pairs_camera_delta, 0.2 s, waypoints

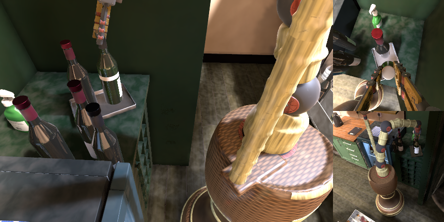R -229 -258 727, -34 71 62, -22 -70 68, 31. Camera 1545, -1 -70 -71

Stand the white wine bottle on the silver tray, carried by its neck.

position x=+0 y=+7 z=+8 rotation rx=+0.1 ry=+0.1 rz=-0.1 grip=-3
